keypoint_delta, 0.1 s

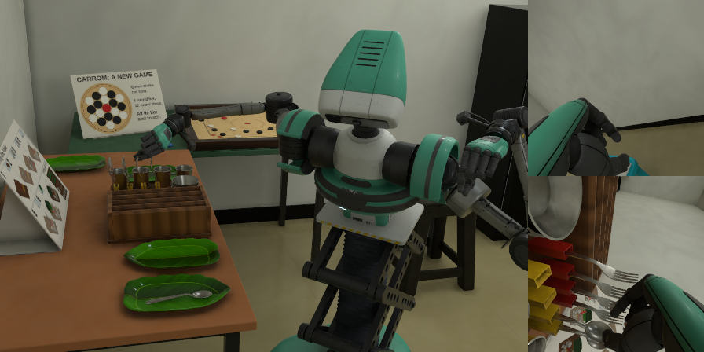R -376 647 1794, -83 46 -30, 30 -9 -95, 8, tips 15 30 124, 16 64 125, 6 43 74, -10 41 65, -22 39 59. L 447 466 1178, -31 88 -36, 57 48 67, 8, tips 15 -30 125, 15 -63 126, 7 -44 74, -10 -40 66, -21 -39 59. Base. Camera 816, 2 36 93, 100 -4 0

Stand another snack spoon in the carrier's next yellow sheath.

R501494500498501503500500495t500499500i500500500m500500499r500500499l500500499 L500500500503503503498498497t500500500i500499500m500500500r500500500l500500500 B500500500
